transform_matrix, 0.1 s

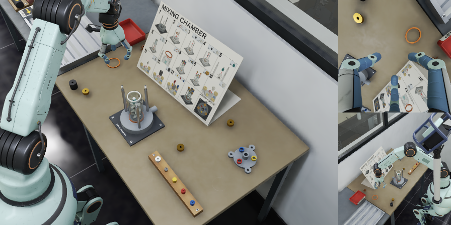R 438 344 129, -1 -1 -100, 98 19 -1, 68, tips 0 -42 147, 36 21 147, -37 21 147. Base. Camera -9 -684 1235, 33 49 -81, 82 -57 -1
matrix: -0.192 0.981 -0.009 0.438 0.981 0.192 -0.012 0.344 -0.010 -0.011 -1.000 0.129; gripper: 0.068; thumb: 0.000 -0.042 0.147; index: 0.036 0.021 0.147; middle: -0.037 0.021 0.147
base: 0.000 0.000 0.000

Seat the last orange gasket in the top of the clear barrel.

matrix: -0.125 0.992 -0.004 0.452 0.992 0.125 -0.004 0.392 -0.004 -0.005 -1.000 0.088
